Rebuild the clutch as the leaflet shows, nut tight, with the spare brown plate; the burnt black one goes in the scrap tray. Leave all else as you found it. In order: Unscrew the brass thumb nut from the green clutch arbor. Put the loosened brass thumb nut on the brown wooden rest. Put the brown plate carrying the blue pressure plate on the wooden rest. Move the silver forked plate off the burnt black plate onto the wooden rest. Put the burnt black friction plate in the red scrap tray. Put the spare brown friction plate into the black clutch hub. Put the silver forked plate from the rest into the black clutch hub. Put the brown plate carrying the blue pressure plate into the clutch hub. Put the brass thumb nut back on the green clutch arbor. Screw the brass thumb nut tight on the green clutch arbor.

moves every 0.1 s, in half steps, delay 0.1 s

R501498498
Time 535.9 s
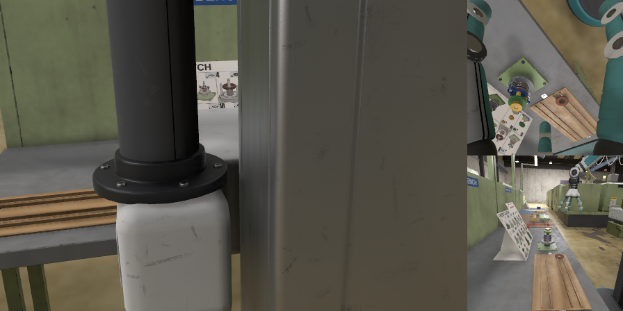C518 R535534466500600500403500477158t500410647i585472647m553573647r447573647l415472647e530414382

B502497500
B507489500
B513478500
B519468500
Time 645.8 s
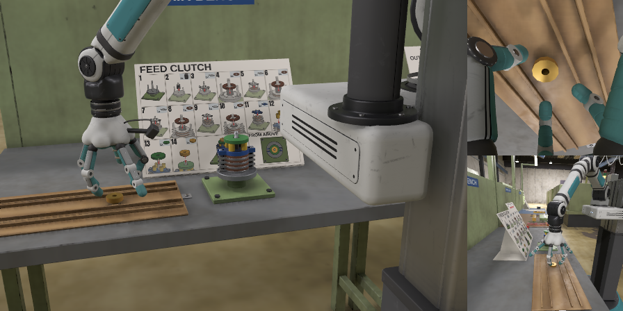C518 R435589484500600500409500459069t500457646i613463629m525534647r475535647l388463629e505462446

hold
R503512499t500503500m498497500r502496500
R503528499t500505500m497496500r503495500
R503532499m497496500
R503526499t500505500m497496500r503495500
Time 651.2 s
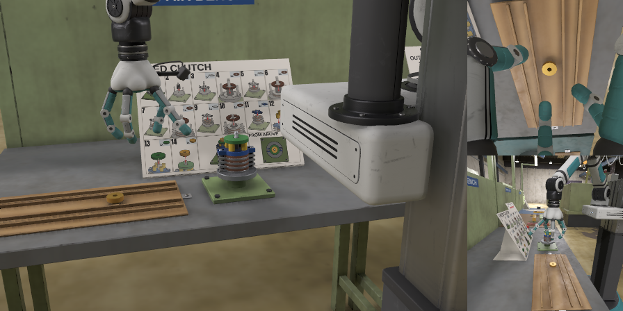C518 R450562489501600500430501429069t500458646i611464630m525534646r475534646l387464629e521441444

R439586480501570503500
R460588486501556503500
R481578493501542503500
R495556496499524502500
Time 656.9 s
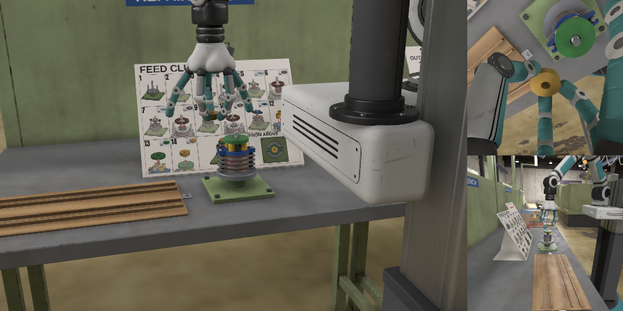C518 R490555501500600500529500404030t500478646i589471645m514519647r486520646l411471645e542426444

R557524514500472500500m494488494
R527524507501484498500
R508514501
hold
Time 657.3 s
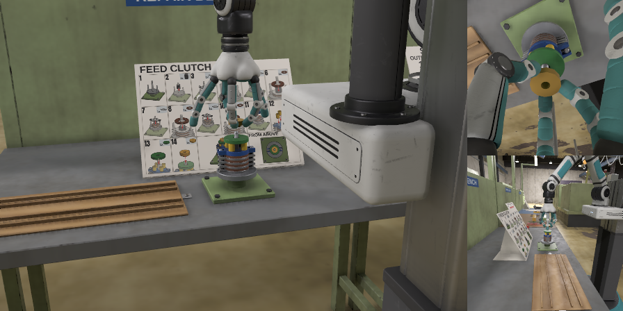C518 R500560504500600500546500411030t500478646i589471645m514519647r486520646l411471645e546426447

hold
hold
R503504499
R501510498
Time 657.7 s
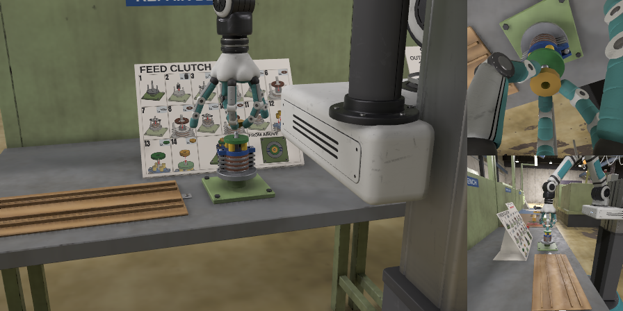C518 R500560504500600500546500411030t500478646i589471645m514519647r486520646l411471645e546426447

R501512498
R501510498
R503506499
hold
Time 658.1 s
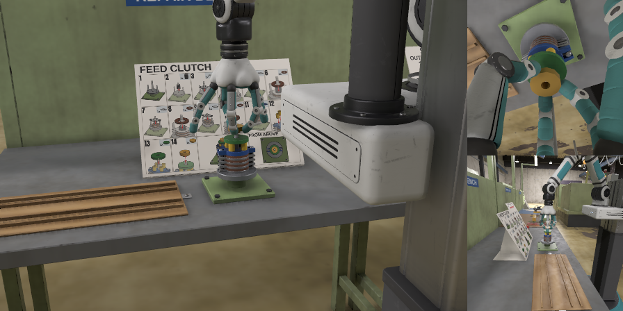C518 R500563504501600500546500411030t500478646i589471645m514519647r486520646l411471645e545427448

hold
hold
R503502499t500520489i502499499m490483490r509486492l498499499
R503504499500502500500t500527482m486478484r513480486
R503502499500512500500i500499499m485477484r513479486l499500500
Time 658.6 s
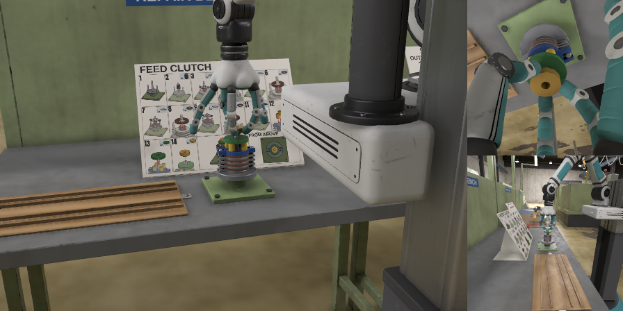C518 R500564504501600500546500411030t500479646i590471645m514519647r486520646l410471645e544428449

R504498500502528501500t500527482i499500500
R504498500502558501500l501501501
R503498499500588500500
R503498499500602500500
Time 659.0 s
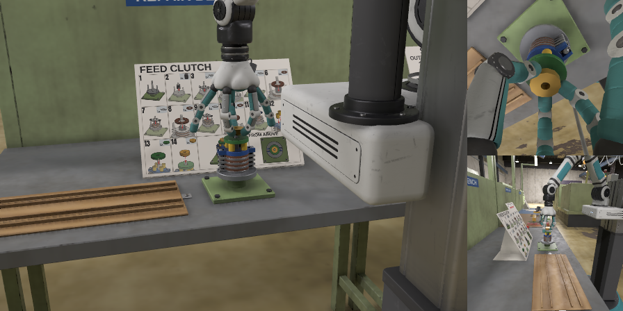C518 R500564504500600500515500401029t500479646i590471645m513519646r486519646l410471645e544428449

R503498499500604500500
R503496499502604501500
R503496499502604501500
R503496499500604500500
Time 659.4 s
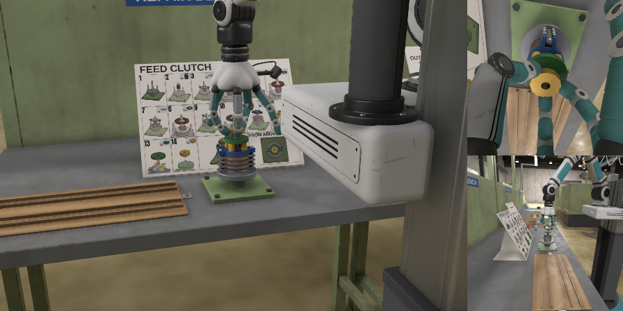C518 R500565504500600500441500420029t500479646i590471645m513519646r486519646l410471645e544428449

R502496501500604500500
R502496501500604500500
R502496501502604501500
R502496501502604501500
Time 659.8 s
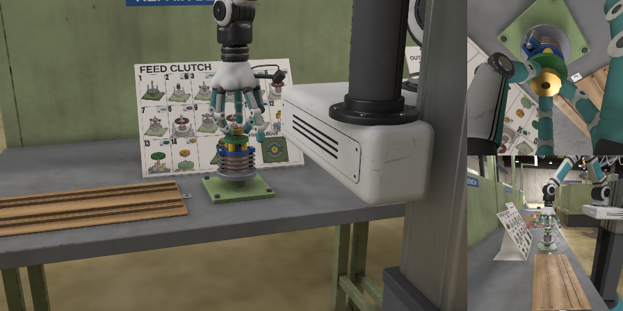C518 R500565504500600500401500485029t500479646i590471645m514518646r487519646l410471645e544428449

R502496501500604500500
R502496501500604500500
R502496501502604501500
R502496501502604501500
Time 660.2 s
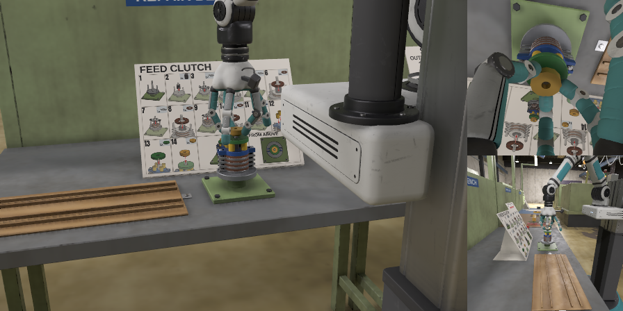C518 R500565504501600500420501560029t500479646i590471645m515518646r488519646l410471645e544428449

R502496501502604501500
R502496501500604500500
R502496501500604500500
R502496501502604501500
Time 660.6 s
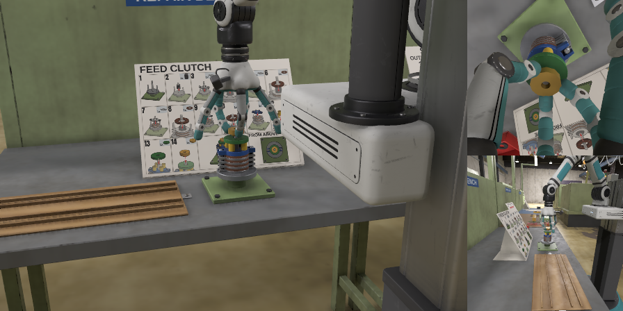C518 R500565504500600499486501599029t500478646i590471645m515518646r488519646l410471645e544428449

R502496501502604501500t501528482r510479487l501500500
R504496501500604500500
R504496501500604500500
R504496501502604501500
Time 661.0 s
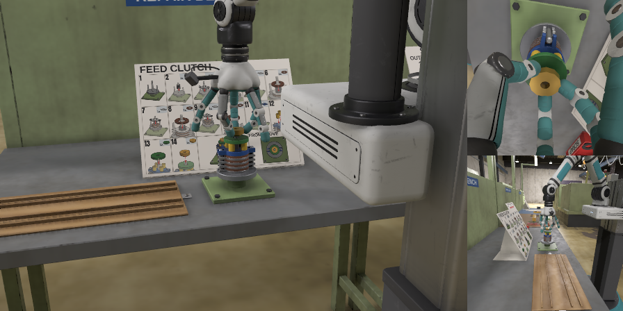C518 R500565504500600499560500580029t500478646i590471645m514518646r486518646l411471645e544428449

R504496501502604501500
R504496500500606500500t501528481m487478485r513481487
R504496500500606500500
R504496500501604498500
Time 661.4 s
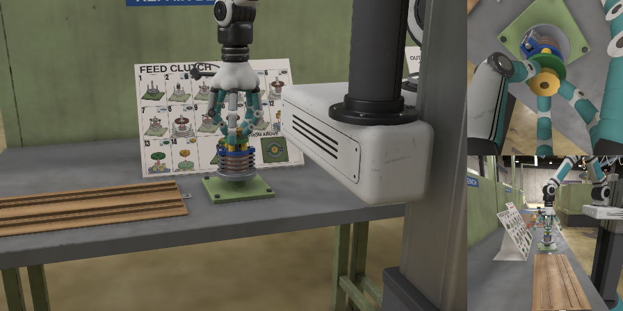C518 R500565504500600500597500523029t500478646i590471645m513518646r485518646l411471645e544428449

R503496499501604498500
R503496499500604500500
R504496500500576500500
R504496500500534500500
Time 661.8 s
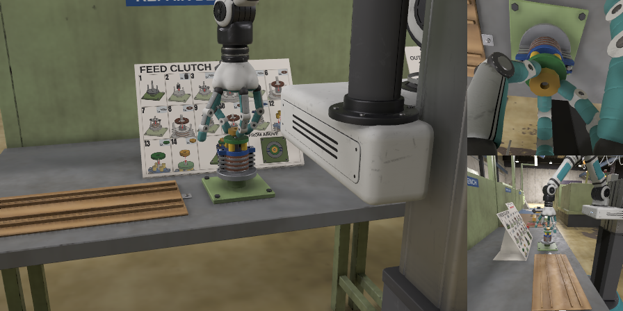C518 R500565504500600500581500441029t500478646i590471645m513518646r486518646l411471645e544428449

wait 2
Rt501525486i499500500m488479487r512483489
Rt501514494i499501501m496489495r506491496
Rt500485505i498501501m512513505r490514505l501500500
R503498499t500451505i497501501m530539505r472540505l502501501
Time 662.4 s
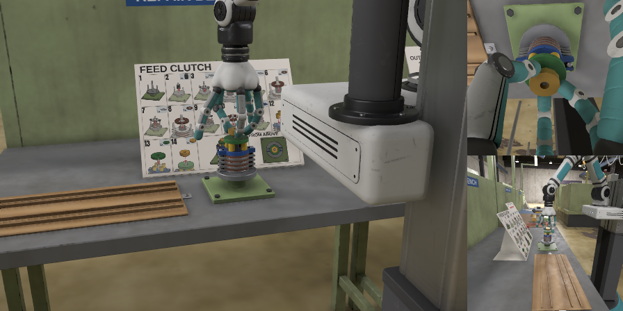C518 R500565504500600500576500435030t500478647i589471645m513519647r485519647l412471645e544428449

Rt500441502i497501501m534547502r466548501l503501501
Rt500456497r478532498
Rt500476495m516523494r485521494
Rt500489496
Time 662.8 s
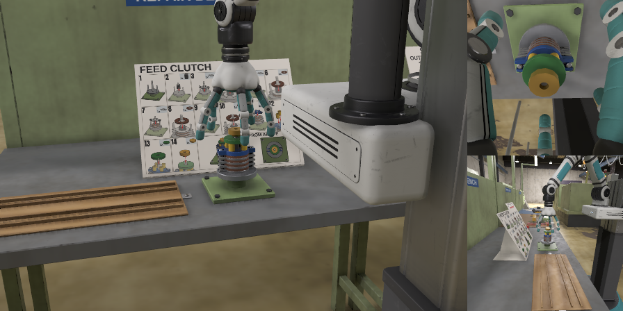C518 R500565504500600500576500435143t500418650i586472646m546564650r454563650l414472646e544428449

Rt500494497r495507497
Ri499500501m501502499
R503496499500486500500t500508499i495501500m498498499r502498499l504501500
R503496499500464500500t500512500i492502500m496494499r504494500l508502500
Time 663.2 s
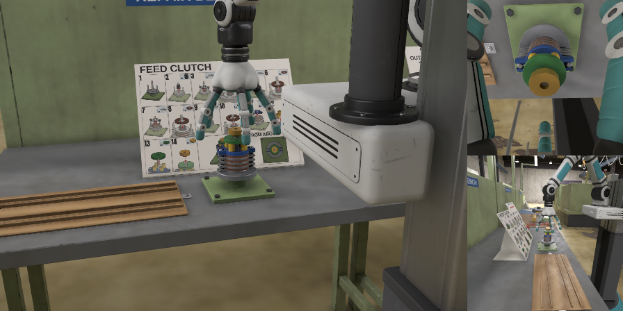C518 R500565504500600500576500435158t500410646i586472646m553573647r447572647l415473646e544428449

R503496499500436500500t500512500i490503500m495493499r506492500l510503500
R503498499500412500500t500508500i491503500m494492500r506492500l510503500
R503498499500402500500t500506500i491503500m494492500r506492500l509503500
R503498499499400502500t500504500i490504500m494491500r506492500l510503500
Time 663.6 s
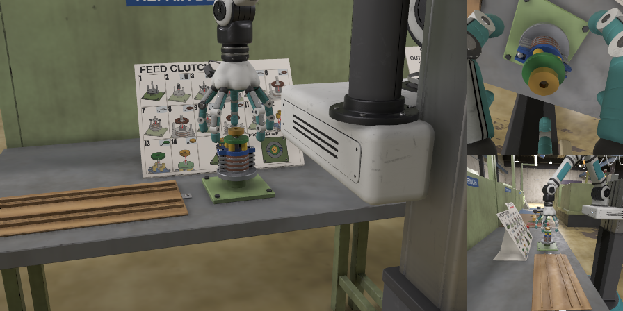C518 R500565504501600500599499484136t500426647i573476647m546563647r455562647l427476647e544428449

R503498499499398502500t500504500i489504500m494491500r506492500l510503500
R503498499500398500500t500505500i489504500m493491500r506491500l510504500
R501498498500398500500t500506500i489503500m493491500r507491500l511504500
R501498498500398500500t500507500i490503500m493491500r507491500l511504500
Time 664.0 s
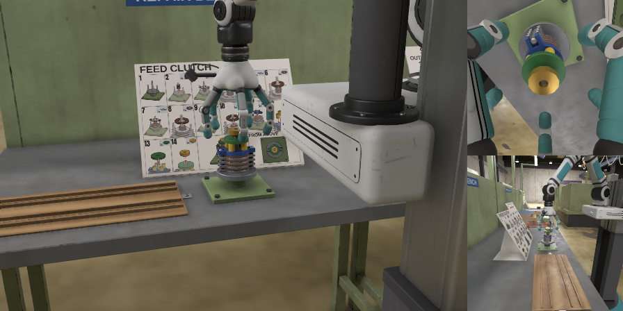C518 R500565504500600500587500549118t500431647i562480647m539553647r461553647l438480647e544428449

R503498499500398500500t500508500i489503500m493491500r507491500l511503500
R503498499499398502500t500508500i489504500m493491500r507491500l511503500
R503498499499398502500t500509500i489504500m493491500r507491500l511503500
R503498499500398500500t500509500i489504500m493491500r507490500l511504500
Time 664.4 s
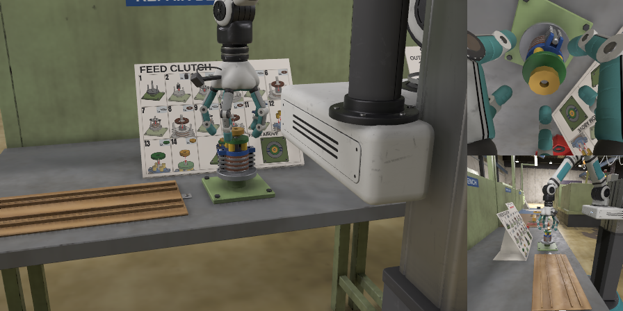C518 R500565504500600500518500598090t500442647i547485647m529541647r471541647l453484647e544428449

R503498499500398500500t500509500i489504500m493490500r507490500l511504500
R503498499500398500500t500510500i489503500m493490500r507490500l511504500
R503498499500398500500t500511500i495502500m497495500r503495500l505502500
R503498499500398500500t500511500i496501500m498496500r502496500l504501500
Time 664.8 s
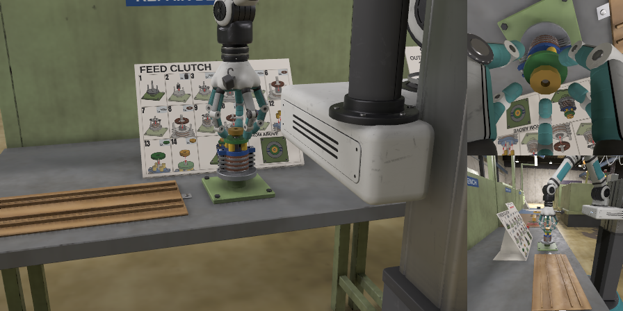C518 R500565504500600500444500583063t500454647i534489647m521530647r479529647l466489647e544428449

R503498499500398500500t500511500m499498500
R503498499500398500500t500505499i490503497m494492497r506492497l510503497
R501498496500398500500t500501500i499500500m499499500r501500500l501500500
R501498496500398500500t500502500
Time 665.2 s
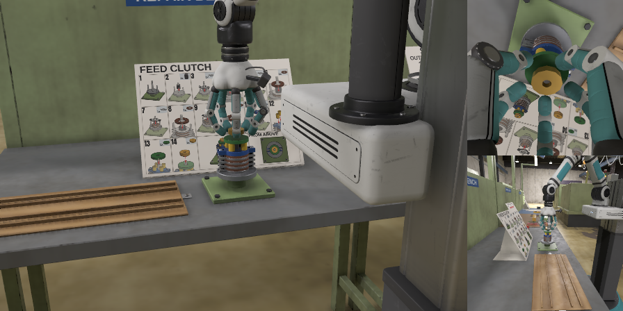C518 R500565504500600500405500530050t500465646i530490646m519526646r481526646l470490646e544428449

R503496499500398500500m502503501r498503501
R503496499499398502500
R503498499499398502500
R503498499500398500500
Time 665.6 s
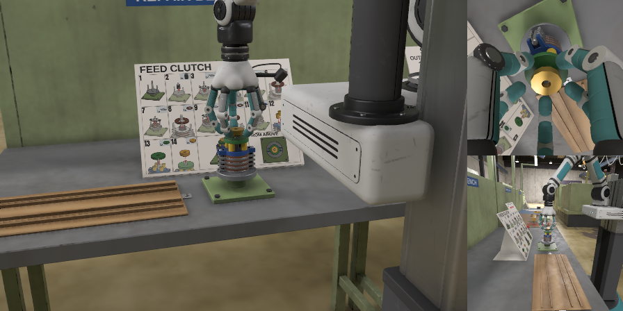C518 R500564504500600500416500446050t500467646i531490647m519527647r481527647l469490647e544428449

R503498499500398500500
R503498499500398500500
R503498499500398500500
R503498499500398500500
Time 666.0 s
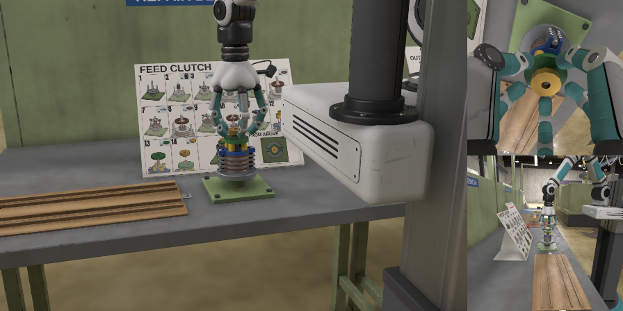C518 R500564504500600500477500403050t500467646i531490647m520527647r481527647l469490647e544428449

R503498499502398501500
R503498499501410503500
R501498496499448502500
hold
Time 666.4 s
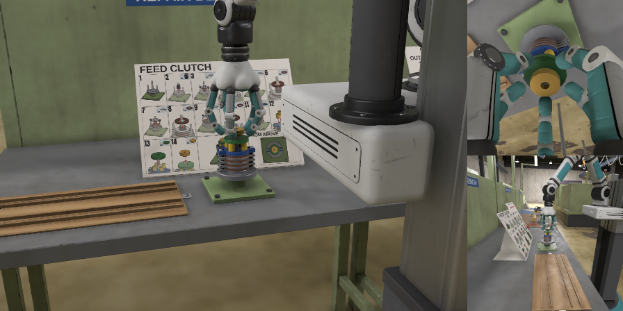C518 R500564504500600500540500408050t500467646i531490647m520527647r481527647l469490647e544428449

R503498499
hold
Rt500502500i497501500m499498500r501498500l503501500
R503498499500502500500t500506500i494502500m497495500r503495500l506502500
R503498499500508500500t500509500i491503500m495493500r505492500l509503500
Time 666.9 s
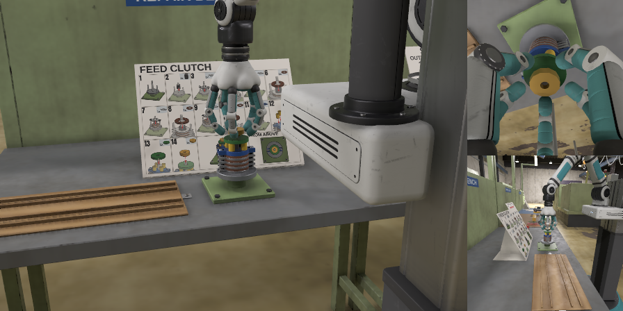C518 R500564504500600500546500411049t500467646i531490647m519527647r481527647l469490647e545428449

R503498499500518500500t500510500i490504500m493491500r507491500l510504500
R503498499500536500500t500505500i494502500m497496500r504495500l506502500
R503498499500568500500t500505500i495502499m497496499r500500499l501500499
R503498499500594500500t500508496i488504494m492490494r507488493l513504493
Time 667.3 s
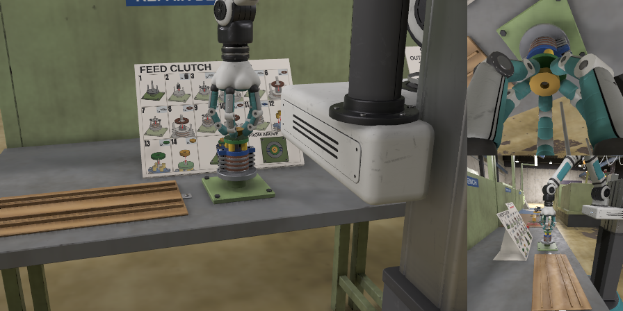C518 R500564504500600499532500405033t500477647i522493648m515520647r486521648l476493648e545428449

R503500499501602498500t500518490i475509484m483479484r516476483l527508483
R501498498501604498500t500524484i466512474m478470474r522468474l536511474
R501496498502604501500t500524484i466512474m478470474r521468473l536512474
R501496498502604501500t500525483i464513471m477469471r521466471l536513472
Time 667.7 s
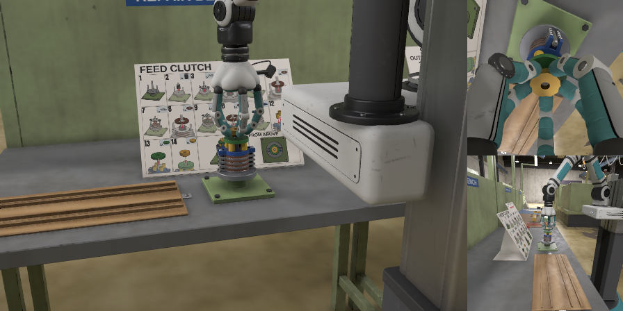C518 R500565504501600499470500405029t500479646i520493646m514519646r487520646l478493646e544428449

R502496501500604500500m476469471
R502496501500604500500t500525483
R500496500502604501500i465514471
R500496500502604501500
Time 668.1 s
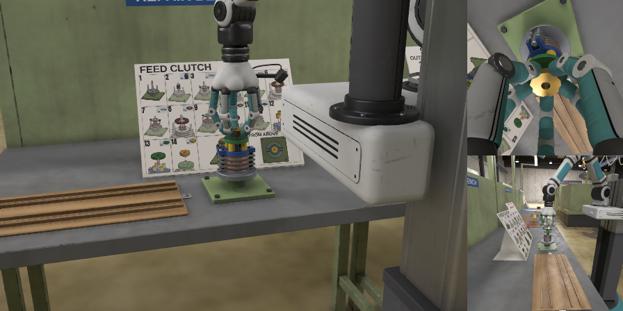C518 R500565504500600500407500463029t500480646i520492646m514518646r488520646l479493646e544428449

R501496503500604500500
R501496503500604500500
R501496503500604500500
R501496503502604501500i465516471r519465472
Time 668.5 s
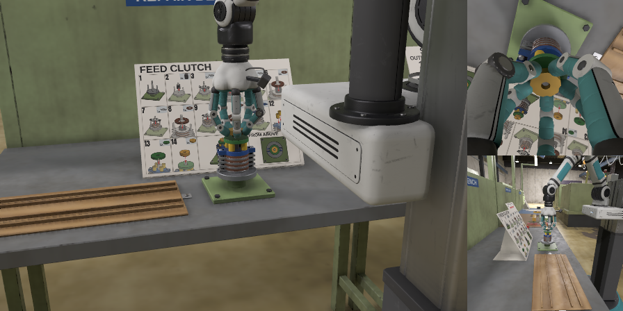C518 R500565503500600499405500530029t500479646i520492646m514518646r488520646l479493646e544428449

R501496503502604501500
R503496503500604500500
R503496503500604500500
R503496503500604500500l535515473
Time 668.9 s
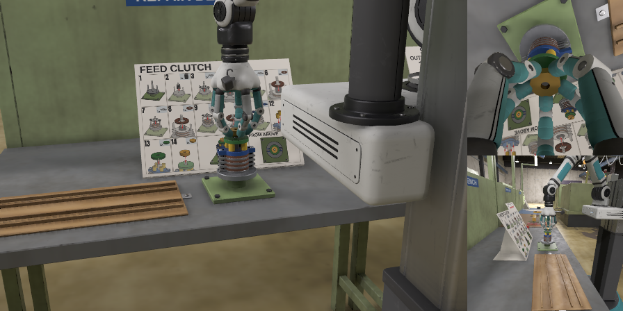C518 R500565503500600500454500589028t500479646i520493646m514518646r487519646l479492646e544428449

R503496503500602500500
R506496502500604500500
R506496502502604501500
R506496502500604500500
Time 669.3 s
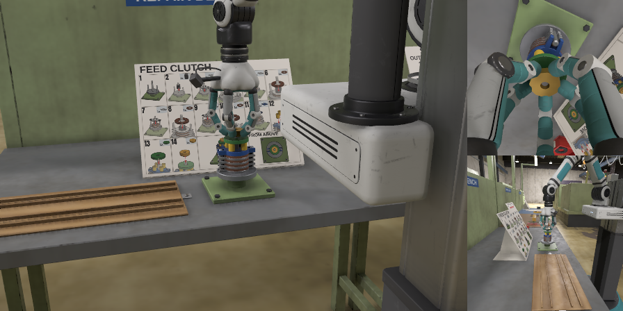C518 R500565504500600499539501592028t500479646i520493646m513518646r487519646l479492646e544428449

R506496502500604500500
R506496500501604498500t500526482m478469472l535516472
R506496500501604498500
R506496500500604500500
